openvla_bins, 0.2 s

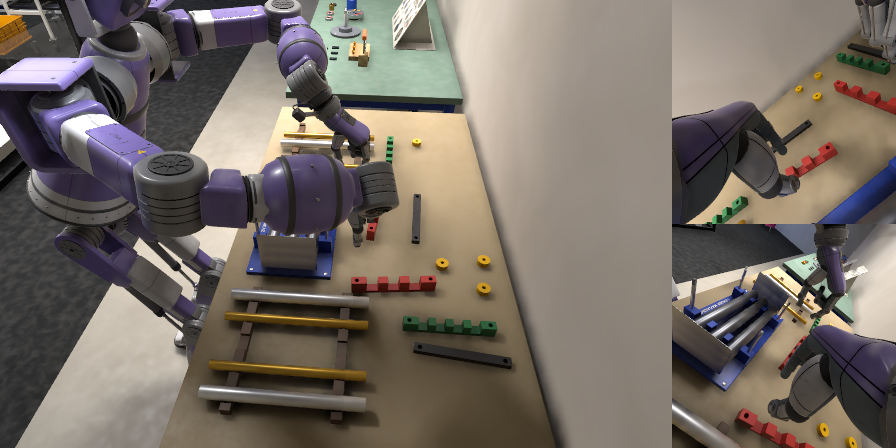R 42 17 871, 0 73 68, -2 -68 73, 19, tips 15 23 125, 15 70 126, 6 44 74, -10 41 66. L 37 -140 1038, 0 73 68, -97 -15 17, 19, tips 15 -23 124, 15 -70 125, 6 -44 74, -10 -40 66. Base. Camera 784, 0 -73 -68

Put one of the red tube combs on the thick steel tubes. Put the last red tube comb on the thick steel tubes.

128 128 128 128 128 128 52 128 128 128 128 128 128 128 128 128 128 128 128 128 128 128 128 128 128 48 128 128 128 128 128 128 128 128 128 128 128 128 163 128 128
